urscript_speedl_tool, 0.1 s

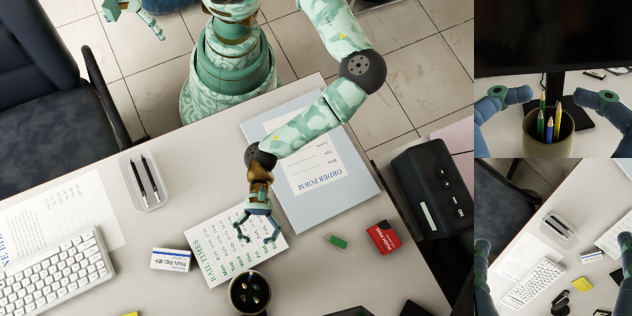R -170 576 399, 0 100 0, 93 0 -36, 83, tips 0 -50 96, 0 49 97. L 40 749 51, -6 -7 -100, -100 -1 6, 24, tips 0 18 85, 0 -17 85. Camera 979, 0 96 28, 100 0 0

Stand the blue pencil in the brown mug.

halt
